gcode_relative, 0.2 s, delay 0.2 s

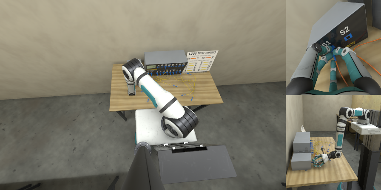R 650 253 50, 94 -1 -33, -33 1 -94, 43, tips 0 -20 146, 9 -1 144, 21 28 146, -21 28 147, -8 -1 144. Base. Camera 3 185 950, 41 -3 -91, -8 -100 0

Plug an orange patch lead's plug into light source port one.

G91 G1 X0.0 Y0.0 Z0.0 A0.0 B0.0 C0.0 S29.4
M100 (thumb) 0.0 8.9 0.0
M100 (middle) -4.2 -5.0 1.0
M100 (ring) 4.7 -5.5 0.6
